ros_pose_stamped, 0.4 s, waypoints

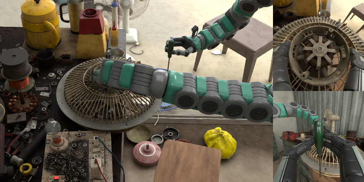R 733 -88 198, 49 85 18, 86 -50 4, 17, tips 0 -16 146, 12 18 146, -12 18 146. L 931 94 141, 31 -67 -67, -90 -43 1, 126, tips 0 83 141, 12 -75 146, -12 -76 145. Camera 435 1195 1163, 24 -70 -67, -94 -35 3
right_pose: {position: {x: 0.7335, y: -0.0879, z: 0.1985}, orientation: {x: -0.547, y: -0.333, z: -0.672, w: 0.372}}
right_gripper: {position: 0.0168}
right_thumb: {thumb_x: 0.0000, thumb_y: -0.0159, thumb_z: 0.1455}
right_index: {index_x: 0.0115, index_y: 0.0183, index_z: 0.1465}
right_middle: {middle_x: -0.0115, middle_y: 0.0177, middle_z: 0.1463}
left_pose: {position: {x: 0.9312, y: 0.0944, z: 0.1409}, orientation: {x: 0.772, y: -0.488, z: 0.341, w: 0.220}}
left_gripper: {position: 0.1261}
left_thumb: {thumb_x: 0.0000, thumb_y: 0.0834, thumb_z: 0.1407}
left_index: {index_x: 0.0115, index_y: -0.0747, index_z: 0.1462}
left_middle: {middle_x: -0.0115, middle_y: -0.0760, middle_z: 0.1448}

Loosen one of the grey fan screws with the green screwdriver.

right_pose: {position: {x: 0.7334, y: -0.0878, z: 0.1986}, orientation: {x: -0.547, y: -0.333, z: -0.672, w: 0.372}}
right_gripper: {position: 0.0019}
right_thumb: {thumb_x: 0.0000, thumb_y: -0.0010, thumb_z: 0.1389}
right_index: {index_x: 0.0115, index_y: 0.0049, index_z: 0.1417}
right_middle: {middle_x: -0.0115, middle_y: 0.0034, middle_z: 0.1408}
left_pose: {position: {x: 0.9308, y: 0.0952, z: 0.1398}, orientation: {x: 0.769, y: -0.494, z: 0.341, w: 0.220}}
left_thumb: {thumb_x: 0.0000, thumb_y: 0.0908, thumb_z: 0.1353}
left_index: {index_x: 0.0115, index_y: -0.0868, index_z: 0.1386}
left_middle: {middle_x: -0.0115, middle_y: -0.0880, middle_z: 0.1385}
